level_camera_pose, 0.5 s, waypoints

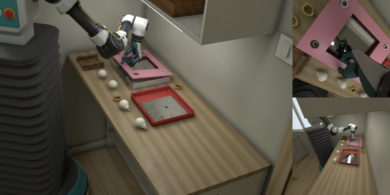R -67 955 1764, -70 62 -36, 57 79 23, 6, tips 15 44 123, 23 66 124, 6 65 124, -10 43 56, -22 42 51. Base. Camera 1033, 3 55 83, 100 -6 0
R483739691430562464557579523006t500500500i500500500m500500500r500500500l500500500 B500500500

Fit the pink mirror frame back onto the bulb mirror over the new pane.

R483740691430561464557579523000t503512495i499491498m500491496r500499501l501499501
